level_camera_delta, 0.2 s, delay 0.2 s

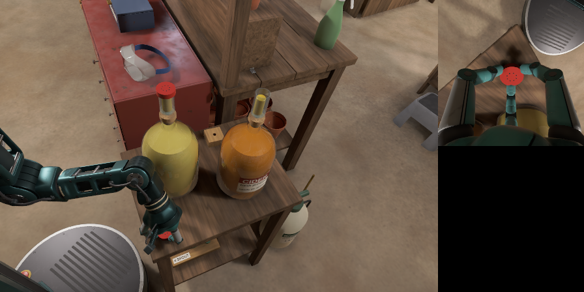R -87 824 320, 0 100 0, -74 0 68, 36, tips 0 -25 151, 24 14 152, -24 14 152. Base. Camera 1559, 6 79 61, 100 -8 0

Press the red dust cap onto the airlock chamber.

R504475501500500500485t500528484i464479475m535479475
